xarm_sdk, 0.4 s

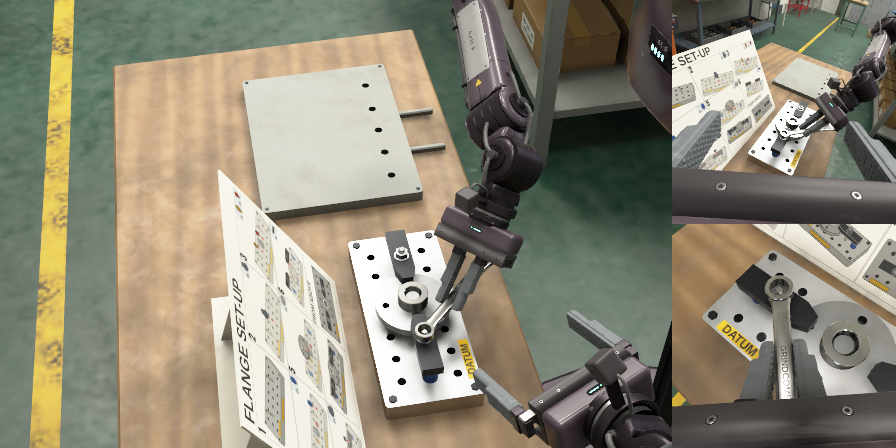R 420 -30 68, 59 35 -73, 51 -86 0, 16. L 492 273 339, 11 -95 -28, -98 -15 13, 110. Base. Camera 901 826 1208, -24 -66 -71, -93 38 -4
right.set_servo_cartesian([420.2, -30.0, 68.0, 179.8, -43.2, 31.0])
right.set_gripper_position(125)
left.set_servo_cartesian([491.8, 272.8, 339.5, 155.4, -72.1, -57.7])
left.set_gripper_position(850)
base.move(0.0, 0.0, 0.0)

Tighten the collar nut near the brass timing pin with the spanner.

right.set_servo_cartesian([421.5, -32.9, 67.3, 180.3, -42.9, 33.8])
right.set_gripper_position(0)
left.set_servo_cartesian([491.3, 272.1, 339.9, 155.7, -72.0, -57.9])
base.move(-0.1, 0.2, 0.0)
